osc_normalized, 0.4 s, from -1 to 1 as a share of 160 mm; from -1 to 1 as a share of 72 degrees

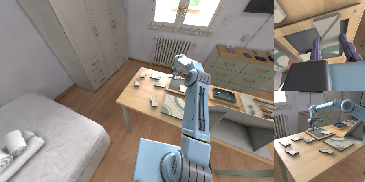R 771 -8 75, 7 -2 -100, 97 -24 7, 45. Base. Camera 17 201 660, 65 14 -75, 21 -98 0

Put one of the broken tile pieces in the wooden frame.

[0.152, -0.244, -0.062, -0.003, -0.005, -0.010, 0.03, 0.000, 0.000, 0.000]
